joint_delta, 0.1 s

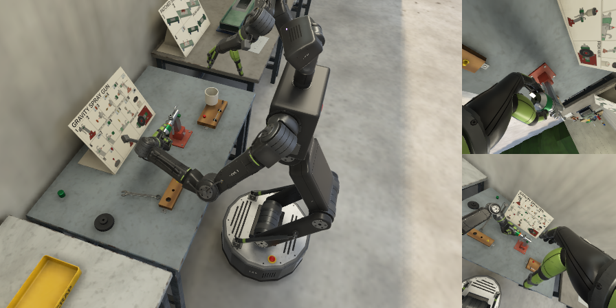R joints 143 13 -80 107 109 -98 97, 294 35 1298, 0 0 -100, 100 0 0, 96, tips 15 -12 123, 21 106 124, 4 106 125, -13 107 122, -28 104 102. L joints 37 22 -21 73 81 -88 108, 540 84 934, 1 -100 0, -1 0 100, 37, tips 15 -20 124, 23 -73 125, 6 -72 125, -10 -43 56, -22 -41 51. Torso joints 456. Base. Camera 0 1000 2042, 16 -62 -77, -95 -31 6

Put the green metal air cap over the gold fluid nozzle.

L500495497504496503506485t502480496i499512497m500510497r500500500l501501501
